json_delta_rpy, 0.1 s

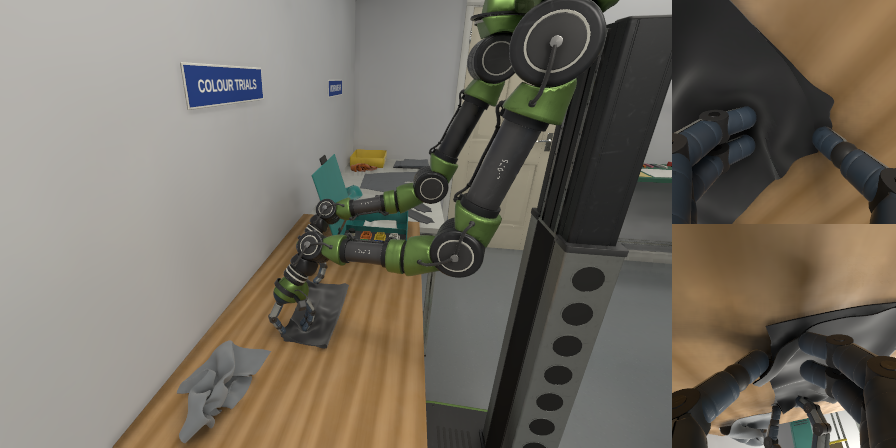R 574 -73 886, -16 56 -81, -99 -8 14, 22, tips 0 -20 146, 12 19 147, -12 19 146. L 559 156 878, 0 0 -100, 83 55 0, 41, tips 0 30 146, 12 -29 147, -12 -29 146. Base. Camera 290 879 1494, 19 -90 -38, -98 -20 0

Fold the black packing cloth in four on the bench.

{"right": {"position": {"x": 6.2, "y": 0.4, "z": -0.1}, "rotation": {"roll": 0.0, "pitch": -0.5, "yaw": 0.0}, "grip": 0.18}, "left": {"position": {"x": 0.2, "y": 1.0, "z": 5.0}}}
